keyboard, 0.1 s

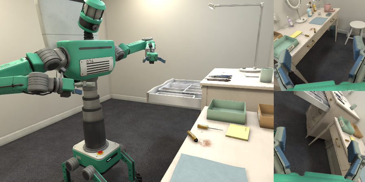R -241 196 853, 74 29 61, 67 -40 -63, 116. L 110 110 1206, 7 22 -97, -99 -7 -8, 116. Base. Camera 387, -1 24 97, 100 4 0

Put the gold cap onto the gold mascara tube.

B 14 -6 0.0
